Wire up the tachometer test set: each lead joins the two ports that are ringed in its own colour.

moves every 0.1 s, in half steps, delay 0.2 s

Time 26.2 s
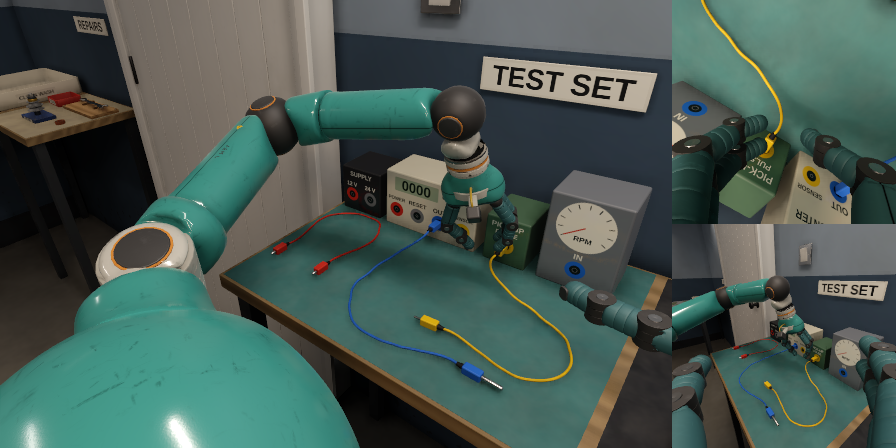C531 R562557318478506597597498522126t500425646i512574647m488574647e574614218 L552602402531594513406530514029t500523646i512478647m488478647e469559430

L454508450478434501500e502484495
L456518454482434512500
L460528456488436523500
L465532458492438527500
L470530462497442527500
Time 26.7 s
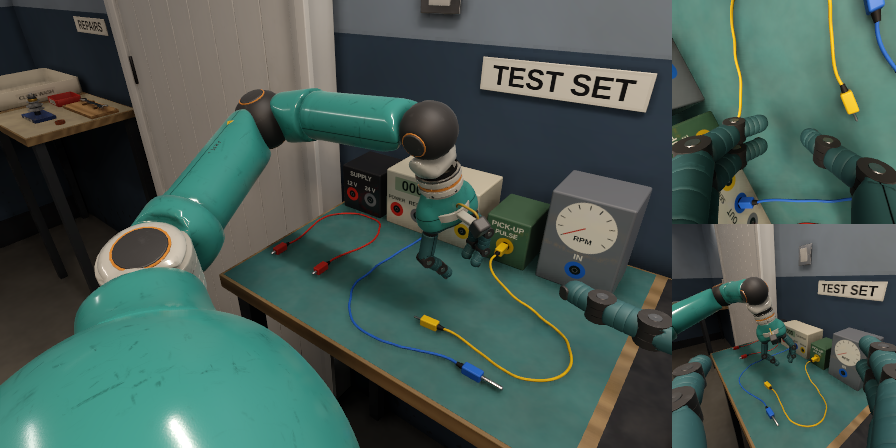C531 R562556318478506597597498522126t500425646i512574647m488574647e574614218 L539605389521597513416525452029t500523646i512478647m488478647e472557428

L475524472499456523500
L483516482502472515500
L491508491
hold
L500500500
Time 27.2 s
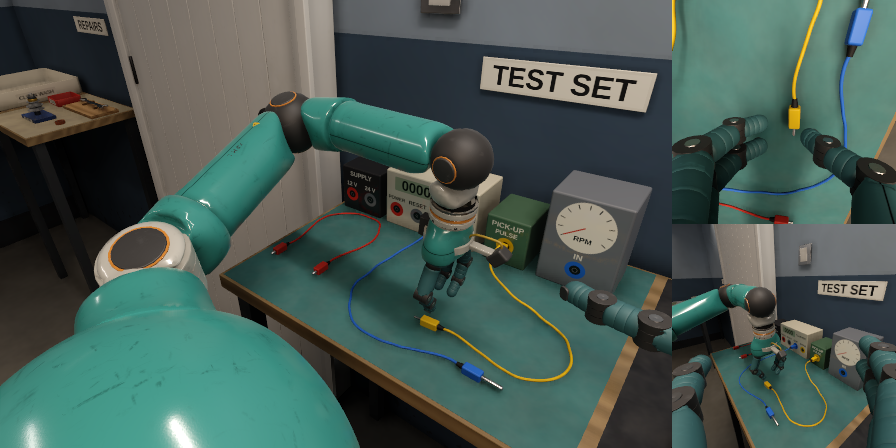C531 R562557318478506597597498522126t500425646i512574647m488574647e574614218 L532611381496599515438509422029t500523646i512478647m488478647e481557424

hold
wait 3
L502500499
hold
hold
hold
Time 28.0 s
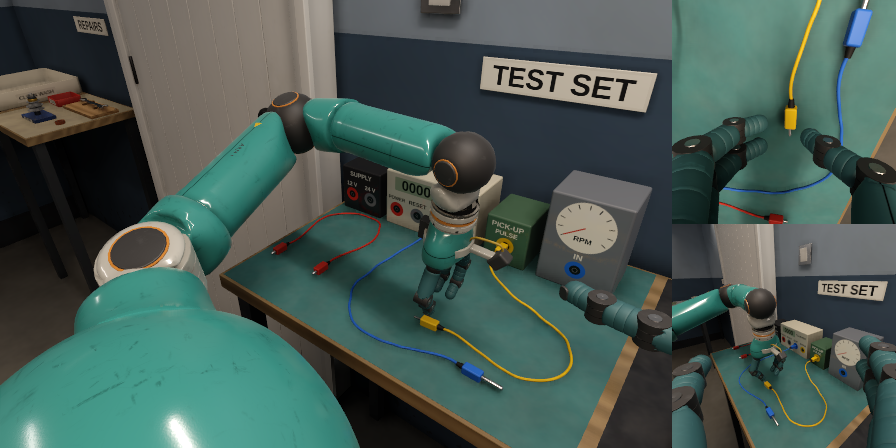C531 R562557318478506597597498522126t500425646i512574647m488574647e574614218 L532611381496599515438509422029t500523646i512478647m488478647e481557424

L500508500500498500500
L497518499
L496532497498496501500e501508502
L496540497
L497540499500498500500
L497536499t500496500i500504500m500505500
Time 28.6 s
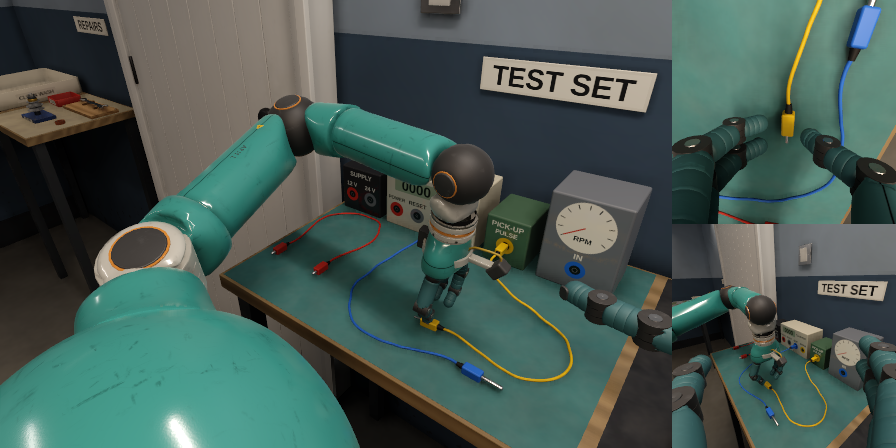C531 R562556318478506597597498522126t500425646i512574647m488574647e574614218 L532617381495599514440508420029t500523646i512478647m488478647e482559425

L499524498t500495500i500505500
L500514500t500495500i500505500m500505500
L501510502t500495500i500505500m500505500
Lt500495500i500505500m500505500
Li500505500m500505500
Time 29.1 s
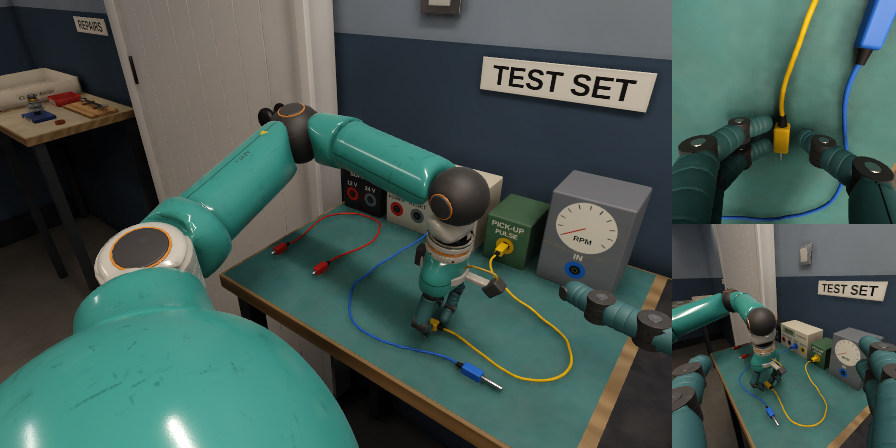C531 R562556318478506597597498522126t500425646i512574647m488574647e574614218 L531622380495599514440508420019t500519645i512483647m488483647e482562425

Lt500496500i500505500m500506500
Lt500496501i500505500m500506500
Lt500501501i500505500m500501500
Lt500497499i500503499m500504498
Lt500489495i500508496m500510495
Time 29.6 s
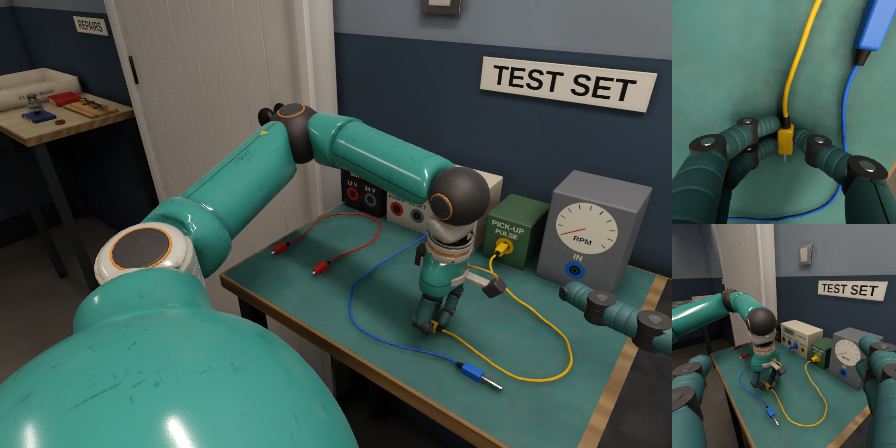C531 R562556318478506597597498522126t500425646i512574647m488574647e574614218 L531622380495599514440508420011t500516646i512489647m488488648e482562425

L502506503t500481491i500513493m500515493
L502496503502502499500t500480490i500514493m500515493
L502480503500506500500t500481491i500513494
L500454504499514498500t500484493i500511495m500513495
L502436508499522498500t500488495i500508496m500510496
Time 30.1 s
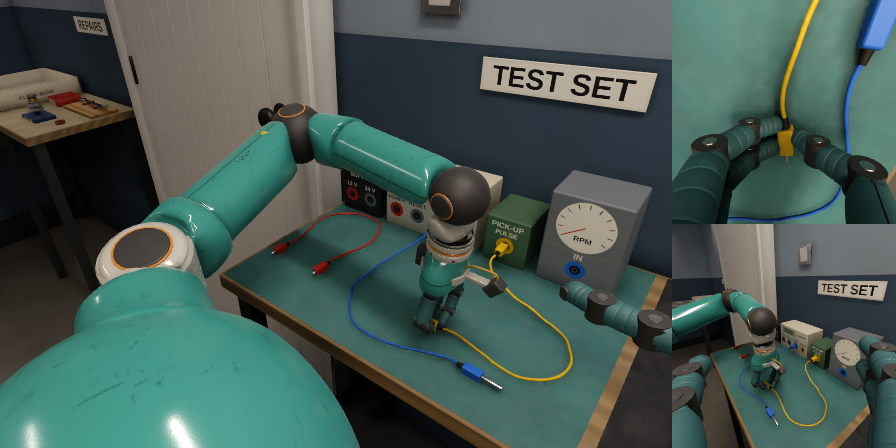C531 R562557318478506597597498522126t500425646i512574647m488574647e574614218 L532621381495599514439508422007t500514644i512491646m488490646e482561425

L505438522500532491500i500508497
L511448535500544484500
L512462550503554480500
L516472562506560478500
L517482568510564485500e437502522
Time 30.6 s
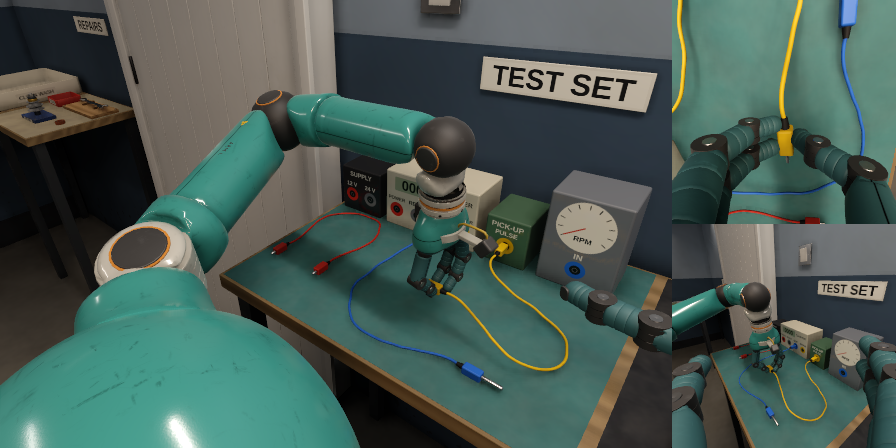C531 R562556318478506597597498522126t500425646i512574647m488574647e574614218 L534606388511599513417516447007t500514644i512490646m488490646e472557429

L519488572513566495500
L522494572515566503500t500487495i500510496m500511496
L525500573515566510500t500485494i500511495m500513495
L525504573510566517500t500483492i500513494m500514494
L524508571505566520500t500482492m500515494
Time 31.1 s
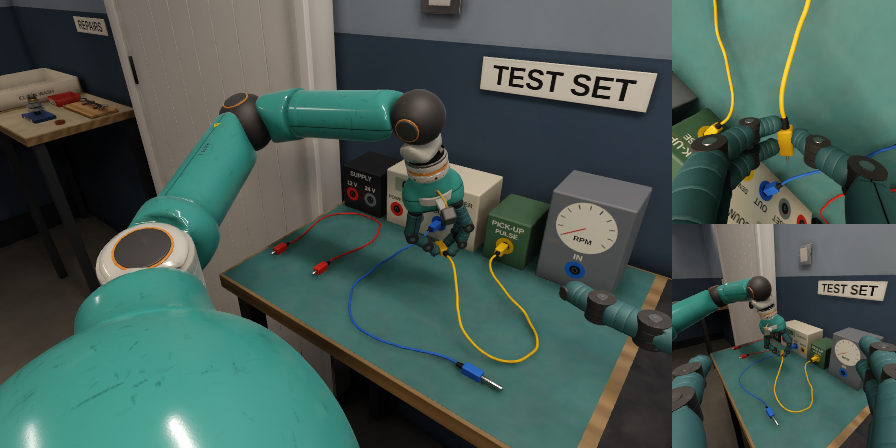C531 R562556318478506597597498522126t500425646i512574647m488574647e574614218 L540603407523597512403523505007t500514645i512490646m488490646e461559433

L524514567500566521500m500515493
L522522559499562519500
L520534544500556512500
L518542531500548504500t500485493i500512495m500513494
L513536520502536499500t500488495i500509496m500511496
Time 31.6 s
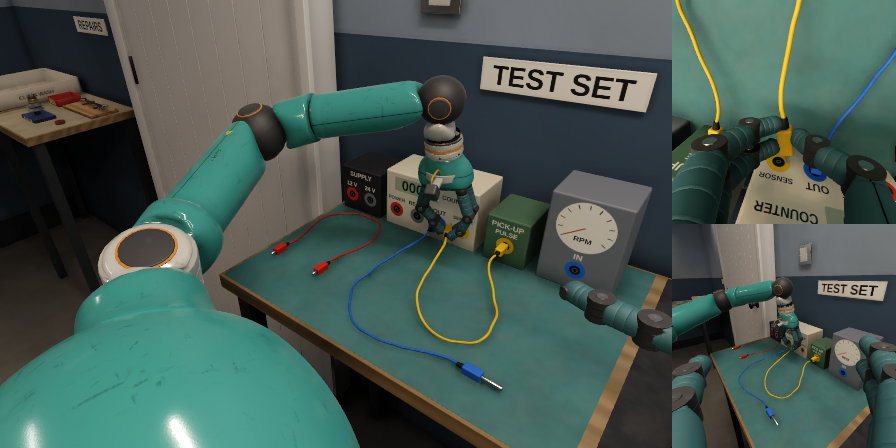C531 R562557318478506597597498522126t500425646i512574647m488574647e574614218 L546610424512599501422509561007t500514645i512490646m488490646e466565432

L509524511503522498500
L505512504502510499500
hold
hold
hold
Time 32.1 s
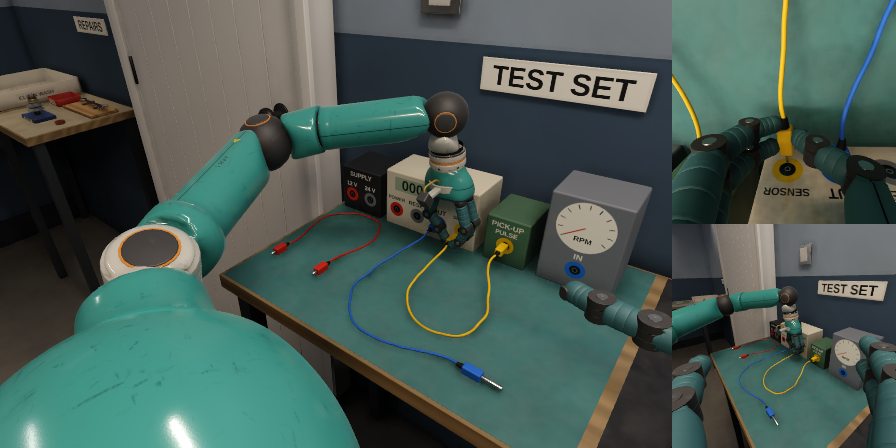C531 R562557318478506597597498522126t500425646i512574647m488574647e574614218 L548614427513599501431508572007t500514645i512490646m488489647e467568433

L500498500502502499500t500482491i500514494m500516493
L501498502503506498500t500479490i500516493m500518492e493490499
L503498505503506496500t500478489m500518491e496490500
L504500507i500517492
L505502509m500519491
L507502508
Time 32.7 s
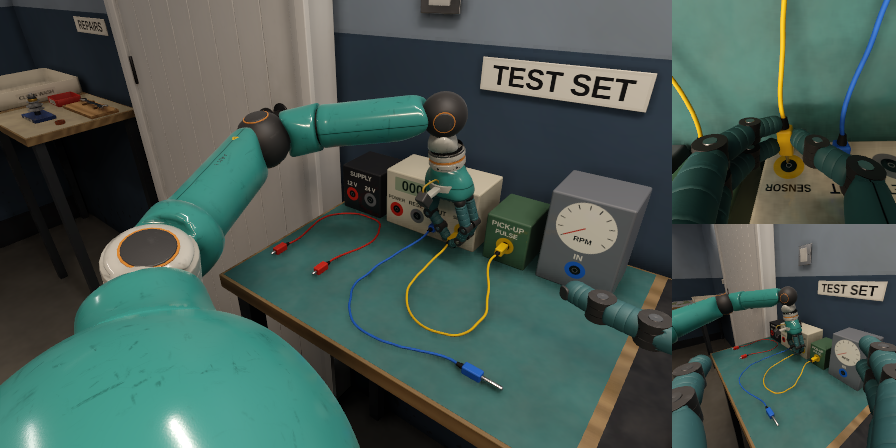C531 R562556318478506597597498522126t500425646i512574647m488574647e574614218 L548614428515599502434509574006t500514645i512491646m488490647e466567433

L507500508
L507498508
L507498508
L508500510t500476487i500519491m500521490
L509500511t500473485i500521489m500523488
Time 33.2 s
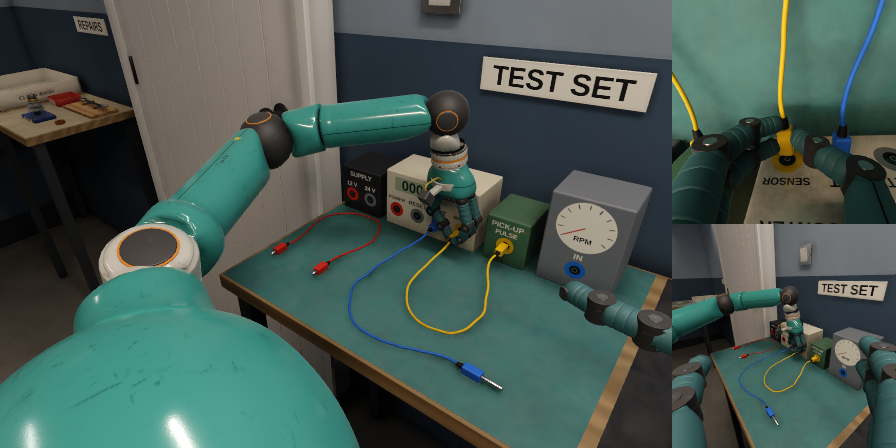C531 R562556318478506597597498522126t500425646i512574647m488574647e574614218 L550614429515599502434509574006t500514645i512491646m488490647e468567432

L509500511t500470482i500524487m500525486
L510500513
L511500515
L513500516
L512500514
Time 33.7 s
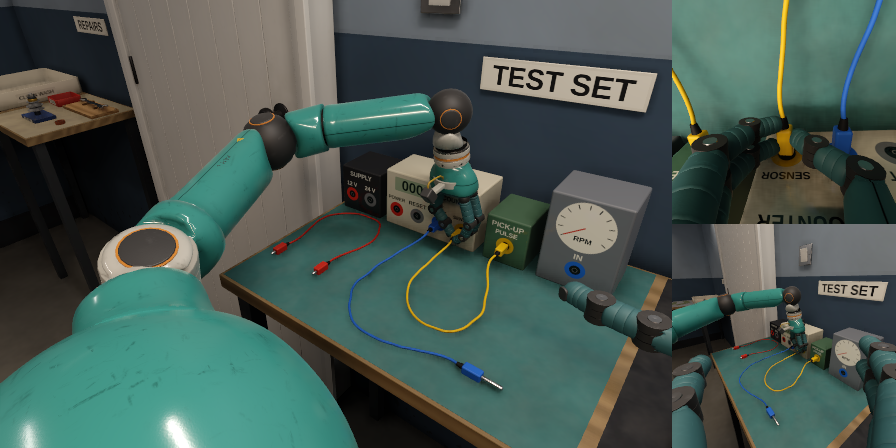C531 R562556318478506597597498522126t500425646i512574647m488574647e574614218 L551614431514599501434509574006t500513644i512491646m488490647e469567432

L514500517503498498500
L516500521
L516500521
L504502503500500500500
L502502503501498497500
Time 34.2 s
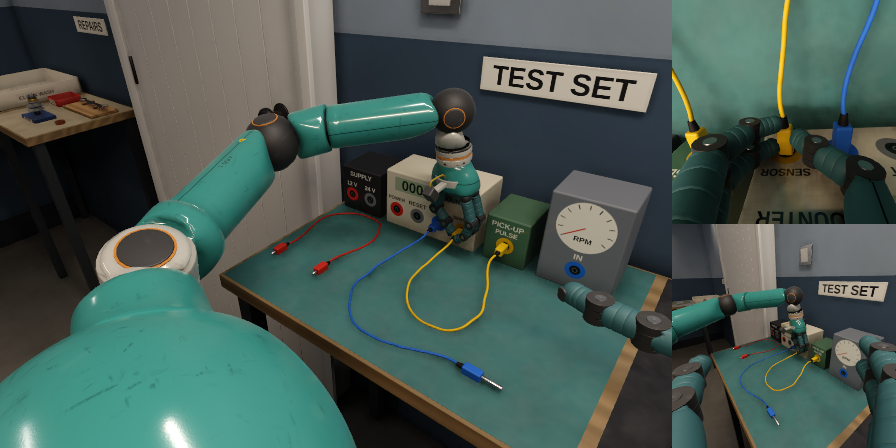C531 R561556318478506597597497522126t500425646i512574647m488574647e574614218 L551614431513599501434508575006t500513644i512491646m488490646e471568431

hold
hold
L505502504502500499500
hold
L505500504
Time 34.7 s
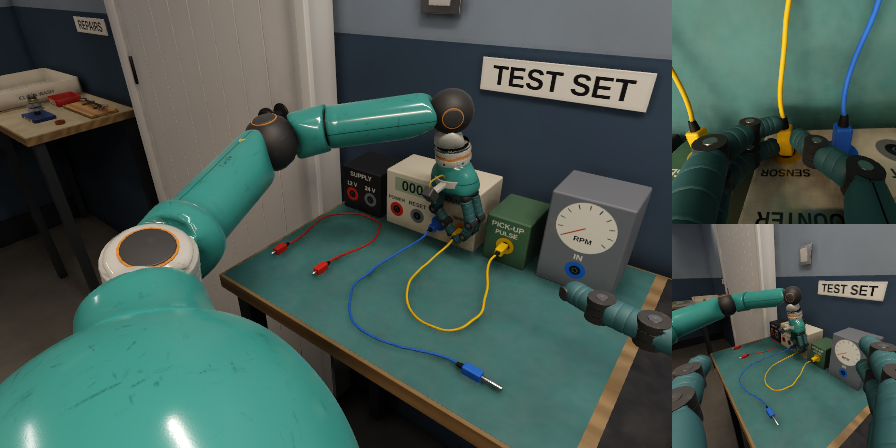C531 R562556318478506597597498522126t500425646i512574647m488574647e574614218 L551614431514599501434508574006t500513644i512491646m488490646e470568432

L501500502
L499500498501498497500
L498500497
L498500497502500499500t500476486i500519490m500522489
Lt500478489i500517492m500520491
Lt500475486i500520490m500522489
Lt500472484i500522489m500524487
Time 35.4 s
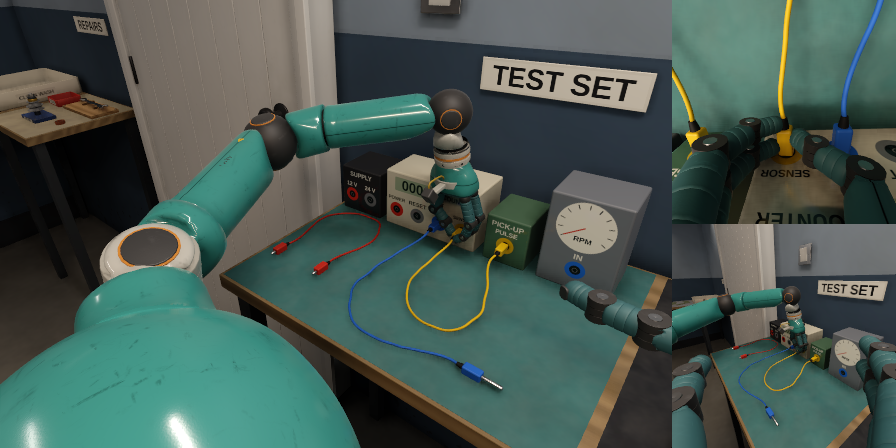C531 R562557318478506597597498522126t500425646i512574647m488574647e574614218 L551614431515599503433508574006t500513644i512491646m488490647e469567432

Lt500471482i500523487m500526486
L499500498t500471483i500523488m500525487
Lt500479489i500515492m500517491
L500500500t500496497i500499498m500501497
Lt500508501i500488501m500490500
L499496498t500511501i500487501m500488500
L498486497500504500500t500511502i500487502m500488501
L496476493500512500500t500506501i500494501m500495500
L488464475504524500500t500501500i500499500m500499500
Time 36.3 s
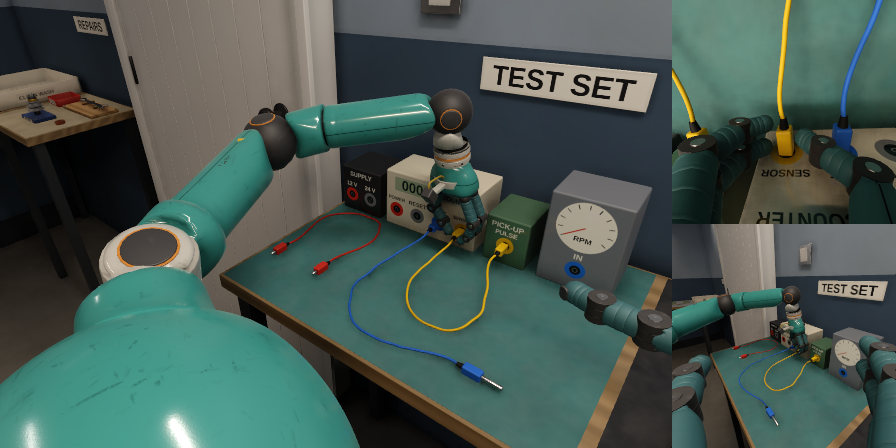C531 R562557318478506597597498522126t500425646i512574647m488574647e574614218 L551612430515599502435508576029t500524645i512477647m488477647e469567432

L481456449508536498500t500499500
L479462418516548491500
L478478395521558488500
L479488384522566490500e495486498
L481494380518568495500e514486492
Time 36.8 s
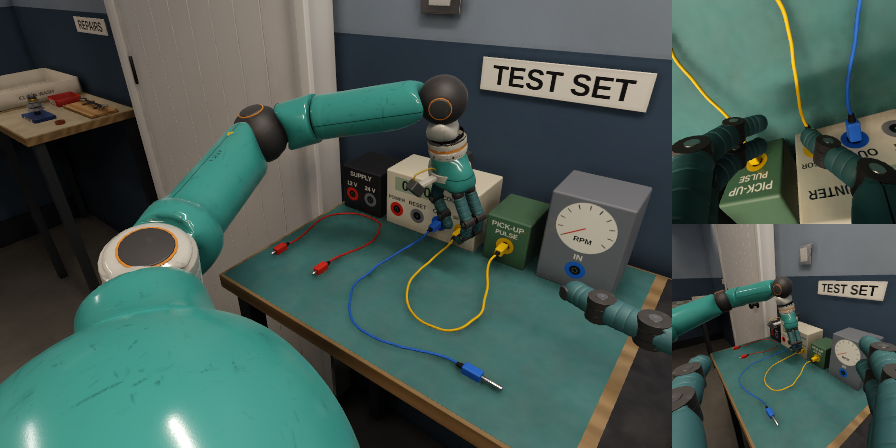C531 R562557318478506597597498522126t500425646i512574647m488574647e574614218 L546604414522597507466500594029t500523645i512477647m488478646e465563433

L482500377514568501500e530490488
L482506377508568507500e541492484
L483514383501566513500
L486522389494564522500
L486530398489562525500
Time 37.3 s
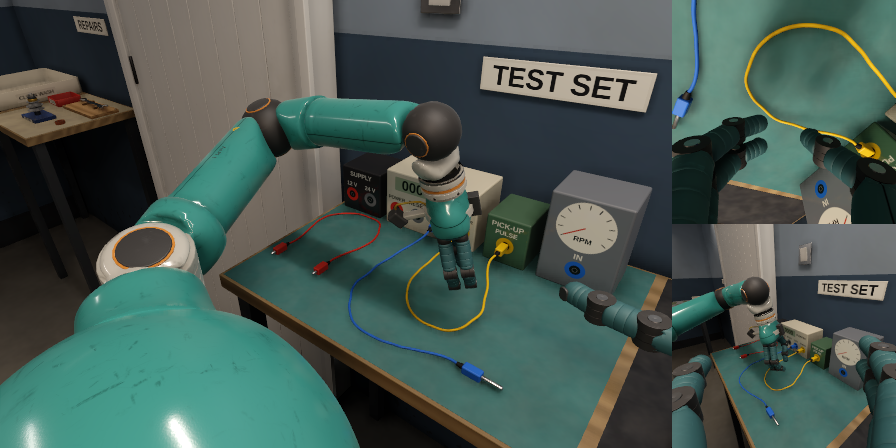C531 R562556318478506597597498522126t500425646i512574647m488574647e574614218 L541605378522597501534491593029t500523645i512477647m488478646e473561429

L490530407484556525500
L491524431486542519500
L494516457491526512500
L497508479496512505500
L499504494498504501500
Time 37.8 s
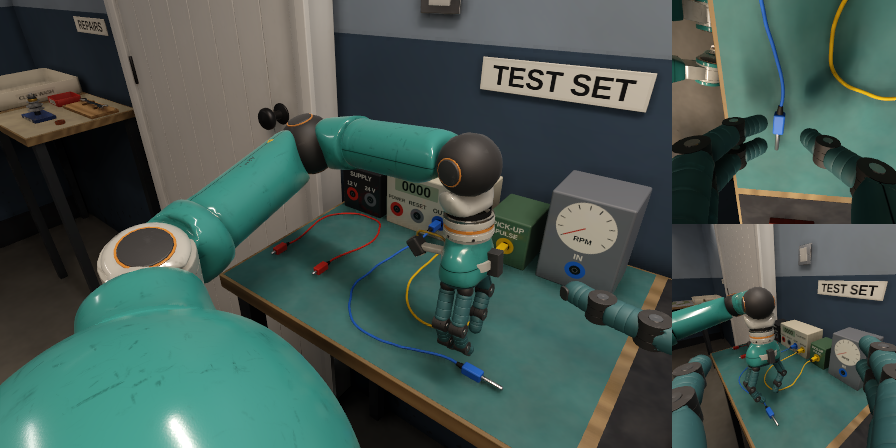C531 R562557318478506597597498522126t500425646i512574647m488574647e574614218 L538611360504599486567508574029t500523645i512478647m488478646e488566423

hold
hold
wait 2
L502508499
L504516500
L506528499
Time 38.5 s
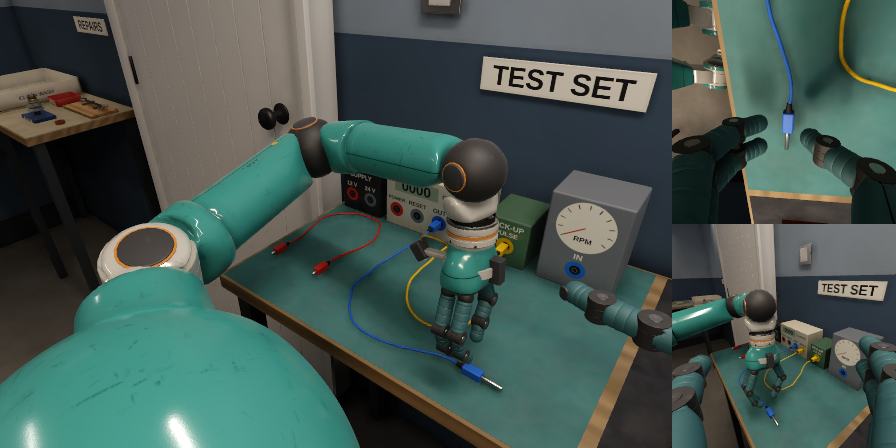C531 R562557318478506597597498522126t500425646i512574647m488574647e574614218 L538612359503599485569508572029t500523645i512478647m488478646e488567422

L508538498500498500500
L505538497e503516501
L503532498t500496500i500504500m500504500e503510498
L500522500t500495500i500505500m500505500
L500514500t500495500i500505500
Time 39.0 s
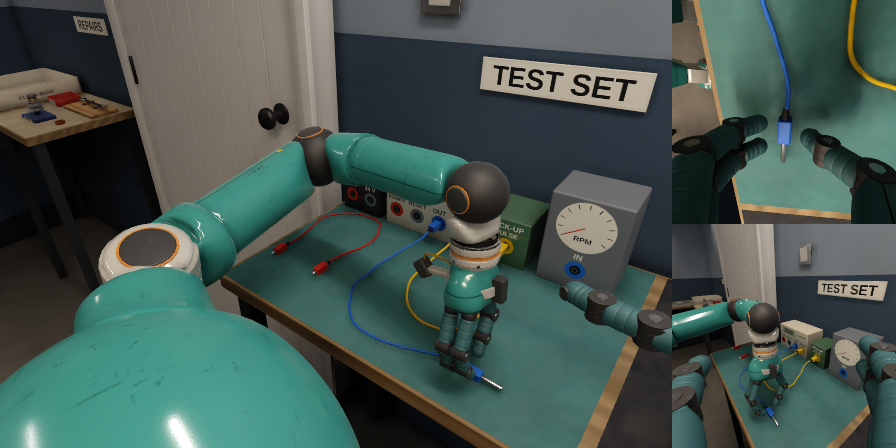C531 R562557318478506597597498522126t500425646i512574647m488574647e574614218 L540620358503599485568509573028t500523645i512478647m488478646e489571422

Lt500495500i500505500m500505500
Lt500496500i500505500m500505500
Lt500496500i500505500m500505500
Lt500495500i500505500m500505500
Li500505500m500505500
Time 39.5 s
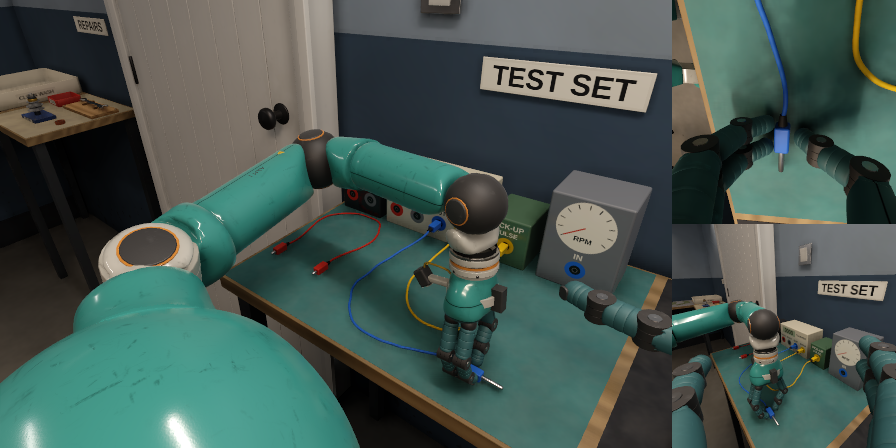C531 R562557318478506597597498522126t500425646i512574647m488574647e574614218 L540622359504599486568508573014t500516645i512485647m488485647e489572422

Lt500499500i500501500m500501500
Lt500493496i500506497m500506497
Lt500485493i500511495m500511495
Lt500480490i500515493m500515493
L497492499499498503500t500481491m500514494
L499476498501492502500
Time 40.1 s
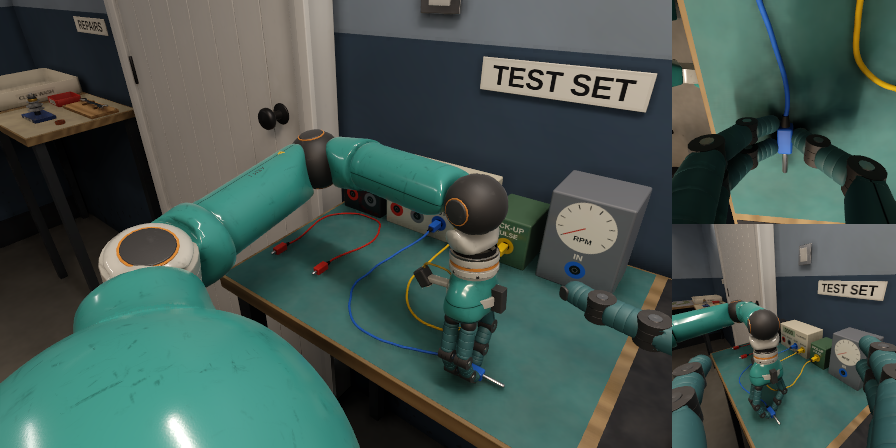C531 R562557318478506597597498522126t500425646i512574647m488574647e574614218 L540622359504599486568508573008t500514645i512488646m488489646e489572422

L504452503502484499500t500484493i500513495m500512495
L510436506502478499500t500488495i500510496m500509496
L526438518505466493500
L544450530507454487500
L558466543506444483500e494468497
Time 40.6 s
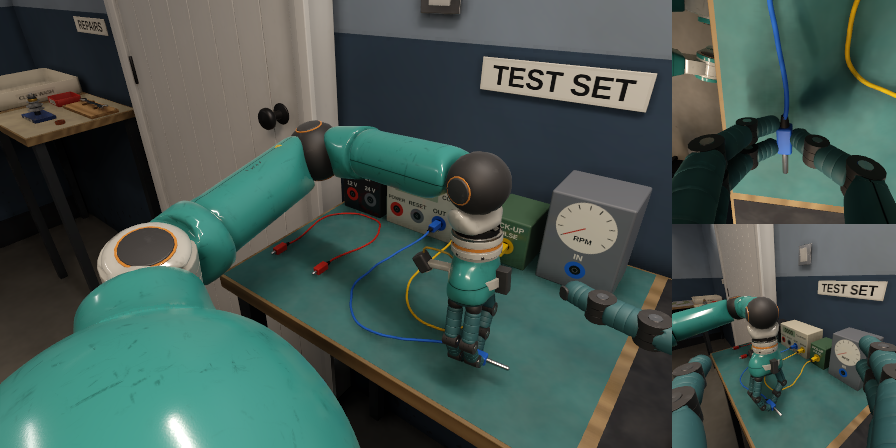C531 R562556318478506597597498522126t500425646i512574647m488574647e574614218 L543610360507599489554506584008t500514645i512488646m488488646e489565421

L569478551505438481500e499474494
L579486555500434484500e507488492
L584492556495432491500t500486494i500511495m500510496e521498484
L586498560491432500500t500484493i500513495m500512495e532502475
L583502559488434507500t500483492i500514494m500513495e542500465
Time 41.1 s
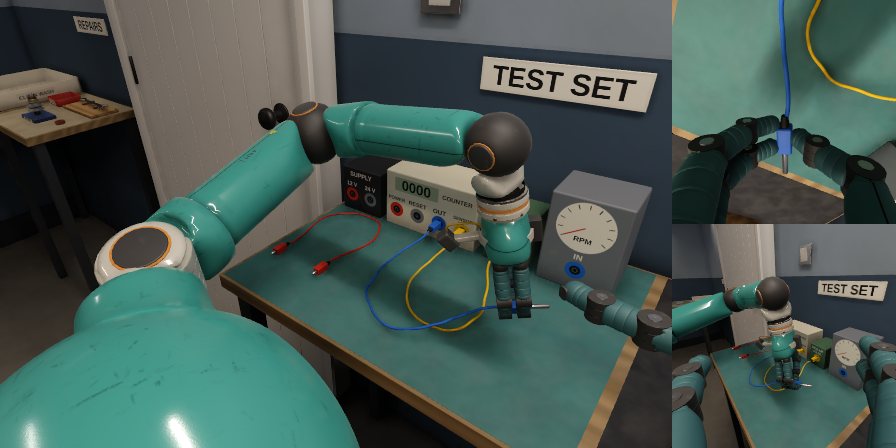C531 R562556318478506597597498522126t500425646i512574647m488574647e574614218 L560604372522597499506500600008t500514645i512488646m488488646e491560419

L577510556488436511500t500482491i500515493m500514494
L568520549489438513500
L551534538493446508500
L533542530497456502500
L518536520499470498500t500485493i500513495m500512495
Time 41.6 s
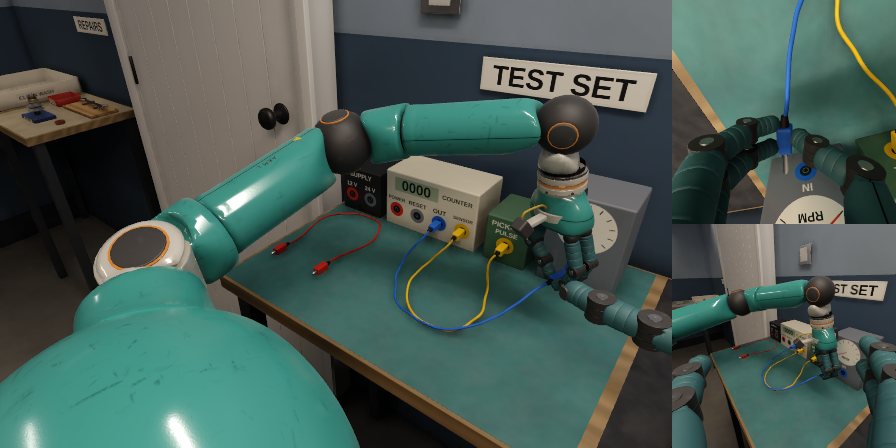C531 R562557318478506597597498522126t500425646i512574647m488574647e574614218 L581608388513599499444508582008t500513644i512488646m488489646e503563408

L510524510501482497500t500488495i500510496m500509496
L504512503499490498500
hold
L500500500
hold
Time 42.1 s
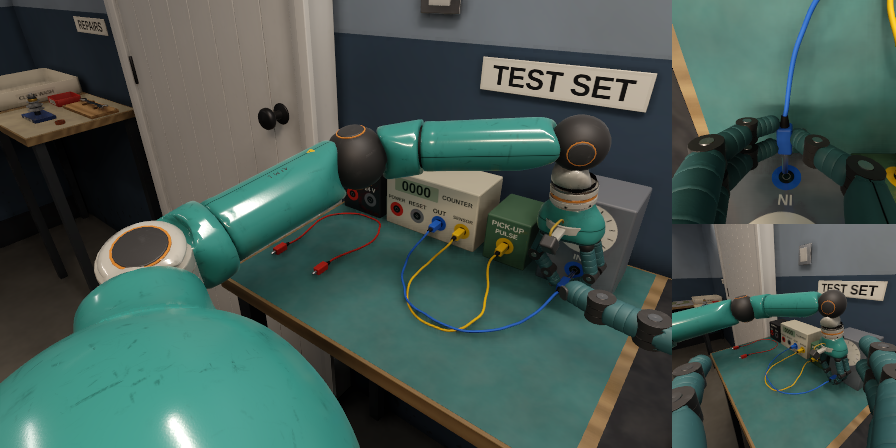C531 R562557318478506597597498522126t500425646i512574647m488574647e574614218 L584614391513599500431509572008t500514645i512488646m488488646e504566407

Lt500485494i500512495m500512496
L503500501500498500500t500480490i500517492m500516493
L506502503498494501500t500479489
L508502507t500479489i500518492m500517492
L509500511
L512500514501500502500
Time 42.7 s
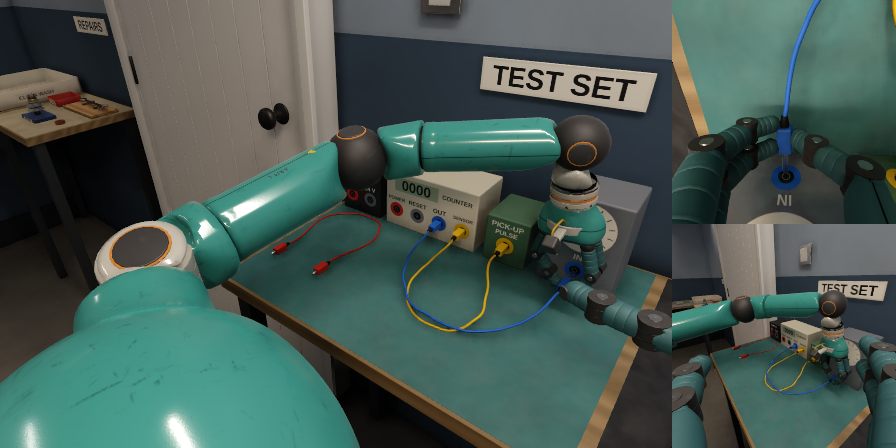C531 R562557318478506597597498522126t500425646i512574647m488574647e574614218 L585614391513599500429509570008t500513644i512488646m488489646e505566406

L513500516
L514500517
L515500519
L517500522t500476487i500521490m500519491
L517500522t500473485i500523489m500521490
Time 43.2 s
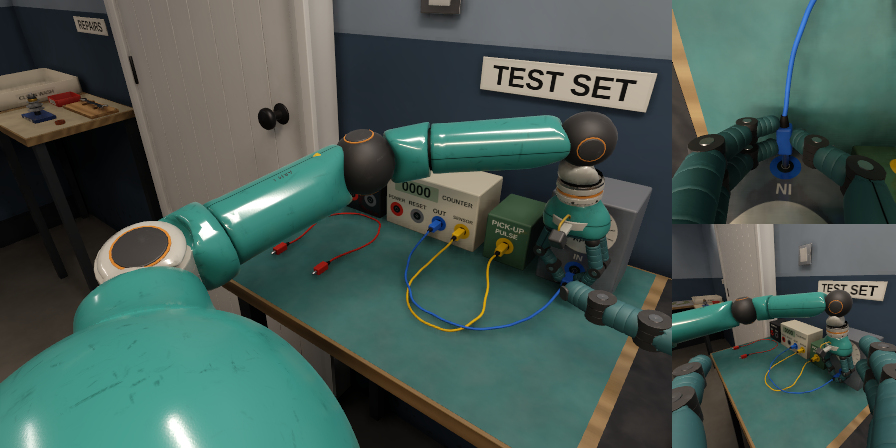C531 R562556318478506597597498522126t500425646i512574647m488574647e574614218 L588614395512599500429509570008t500513644i512488646m488489646e508567402

L520500528t500471483i500525487m500523489
L523502533t500470482m500523488
L523502529
hold
L510500513
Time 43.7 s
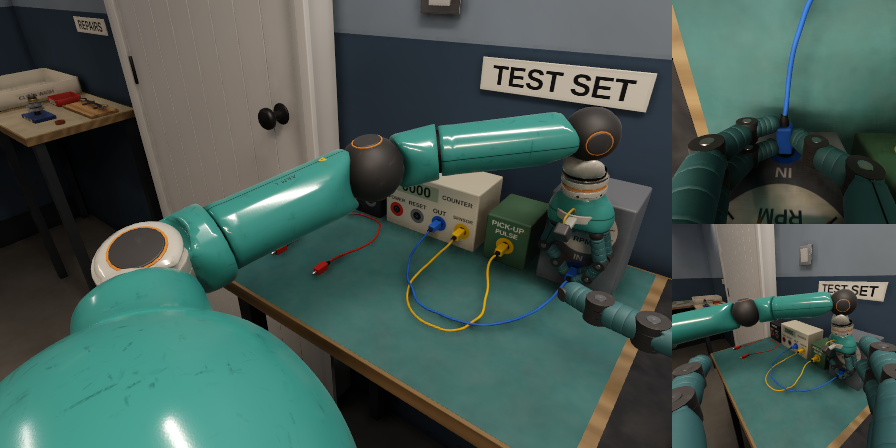C531 R562556318478506597597498522126t500425646i512574647m488574647e574614218 L590614397511599499429508570007t500513644i512488646m488489646e511567398

L504500507
L500500504
L498500501
hold
hold
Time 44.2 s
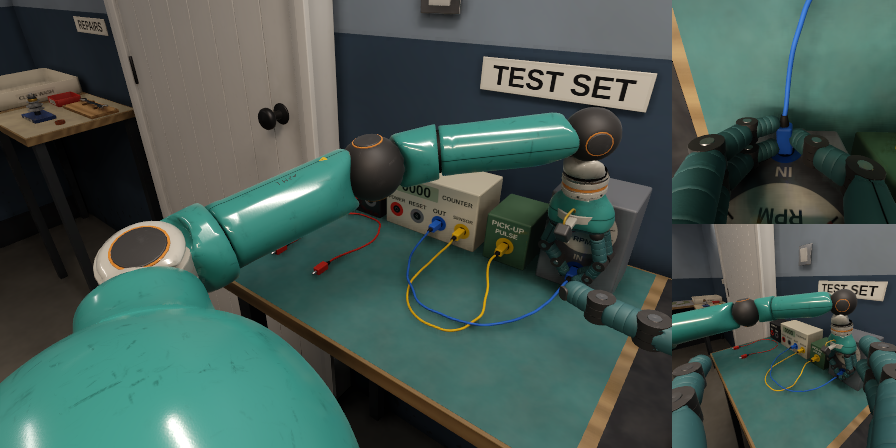C531 R562556318478506597597498522126t500425646i512574647m488574647e574614218 L590614397512599500429508570007t500513644i512488646m488489646e509567401

hold
Lt500484493i500513495m500512495
L502500503t500501500i500501500m500501500
L501500502t500502500i500499500m500499500
L500498500500498500500t500502500i500498500m500498500
L498490501498496501500t500503500i500497500m500497500
L495480498498490501500t500507500i500492500m500492500
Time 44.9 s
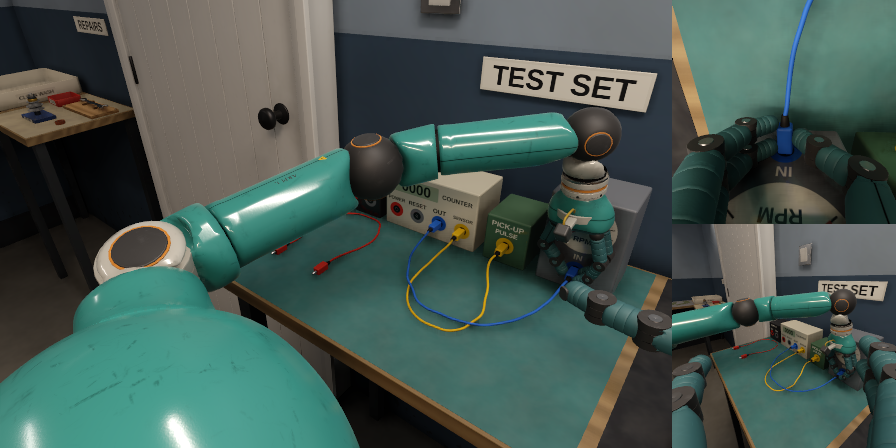C531 R562557318478506597597498522126t500425646i512574647m488574647e574614218 L590614397512599500429509569012t500516645i512486647m488487646e509567400

Re501500502 L480466493499478498500i500491499m500491499e481474520
L462456494500466496500i500494499m500493500e463468541
L442464507498454492500i500497500m500497500e442476564
L425478521498444488500e423484580
L414490530497436483500t500500501e404484583
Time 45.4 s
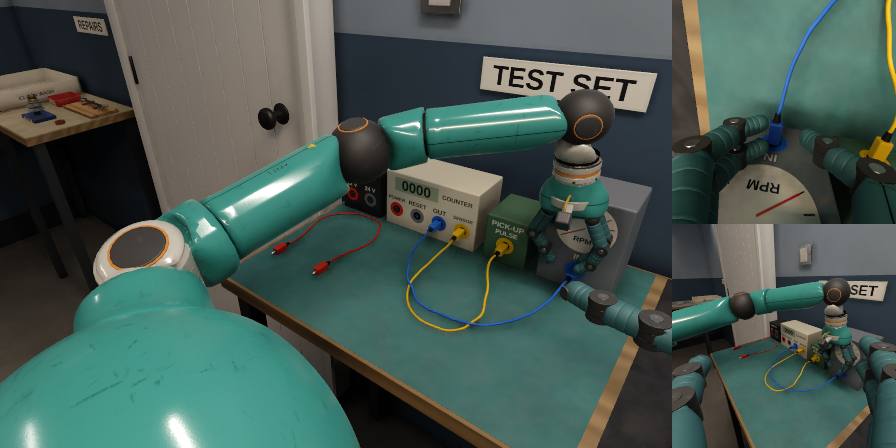C531 R562557318478506597597498522126t500425646i512574647m488574647e574614218 L582606397514599502414511550027t500523645i512478646m488478646e502561409

L408490533496434481500e398486575
L407492531494434481500
L408494533494436481500
L408496533490436483500
L408496533488434482500
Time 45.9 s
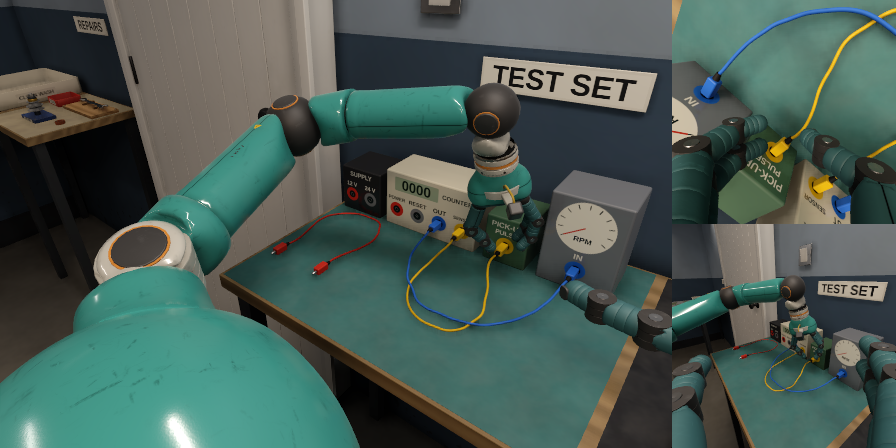C531 R562557318478506597597498522126t500425646i512574647m488574647e574614218 L559603406527596512404528493028t500523646i512477646m488478646e475558428

L408496533488434486500
L408498536485434490500e410492516
L408500536484434493500e407490510
L408500536484434493500e411492504
L409500537487434493500
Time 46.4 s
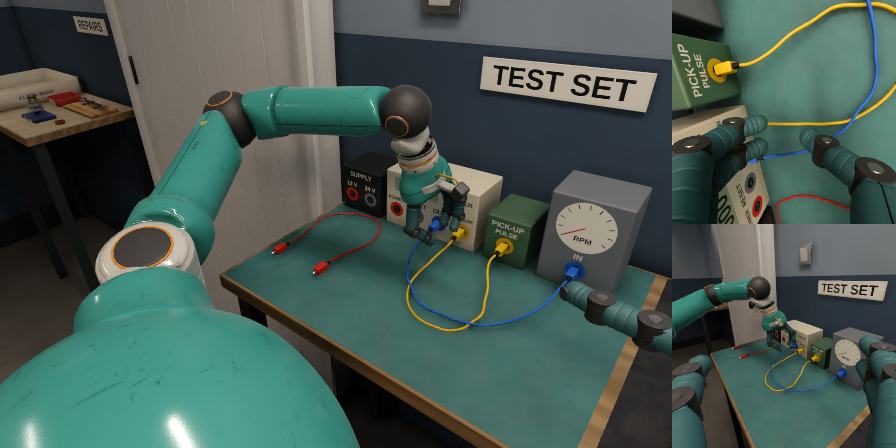C531 R562557318478506597597498522126t500425646i512574647m488574647e574614218 L531602417528594519435533432028t500523646i512477646m488478646e449557434

L409500537487434493500
L409500535485434494500
L411504534484434495500
L412510535482436501500
L415514536479436507500
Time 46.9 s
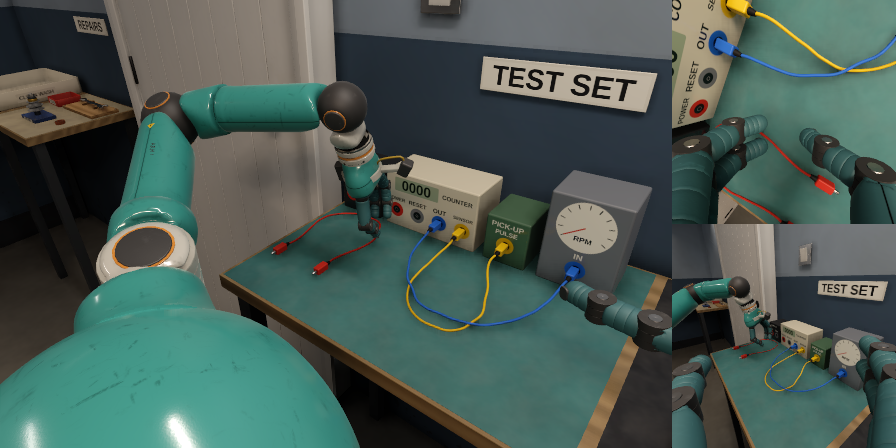C531 R562557318478506597597498522126t500425646i512574647m488574647e574614218 L506603426521596521489524403028t500523646i512477646m488478646e425557432

L418518537476436511500
L418520537478438514500
L417520535480438518500
L418520534483438519500
L423520534487438518500
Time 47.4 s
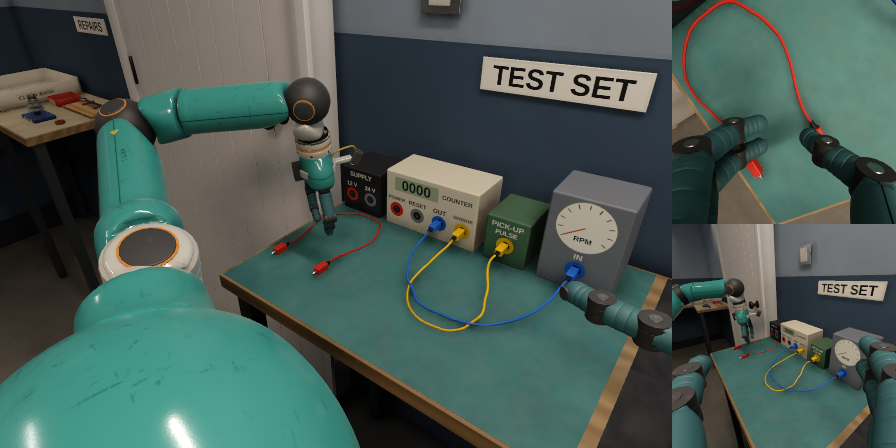C531 R562557318478506597597498522126t500425646i512574647m488574647e574614218 L483608436500600507544507411028t500523646i512477646m488478646e411557427

L428518531490444519500
L445512524493458516500
L465508515497474511500
L485504506498488505500
L497502502
